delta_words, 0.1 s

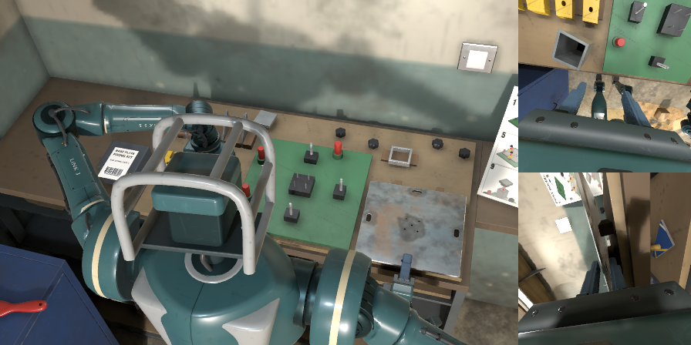R 244 1236 751, 29 1 96, -1 100 -1, 18. L -202 1090 919, 5 100 -4, 93 -6 -36, 64. Base. Camera 1280, -7 76 65, 100 9 0

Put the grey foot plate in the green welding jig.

R left 6 up 5 near 38 tipnear 5 ccw 1 tipleft 2 L right 52 down 15 near 3 tipnear 1 ccw 15 tipright 2 B500500500
